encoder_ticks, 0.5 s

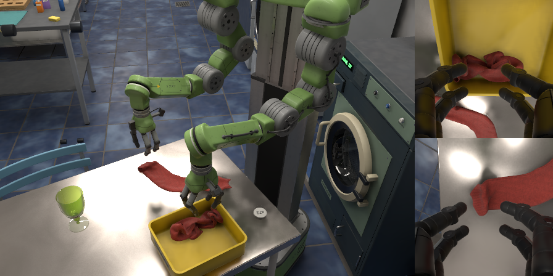R joints 11 -35 81 64 125 141 35, 423 -261 111, 0 0 -100, 19 98 0, 43, tips 18 -30 147, 18 30 147, -18 30 146, -18 -30 147. L joints -12 -7 77 37 129 136 -60, 524 104 134, -1 0 -100, 93 -36 0, 44, tips 19 30 147, 18 -30 147, -18 -30 147, -18 30 147. Torso joints 688. Base. Camera 1125 638 1016, -60 -51 -61, -65 76 0
2168,1645,2965,2781,3473,3655,2450,43,18,-30,147,18,30,147,-18,30,146,-18,-30,147,1913,1970,2919,2470,3515,3600,1361,44,19,30,147,18,-30,147,-18,-30,147,-18,30,147,688,0,0,2048

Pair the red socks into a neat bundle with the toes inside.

2184,1644,2968,2779,3473,3653,2436,43,18,-30,147,18,29,146,-18,30,146,-18,-30,147,1918,2004,2857,2474,3543,3552,1389,44,19,30,147,18,-30,147,-18,-30,147,-18,30,147,688,0,0,2048
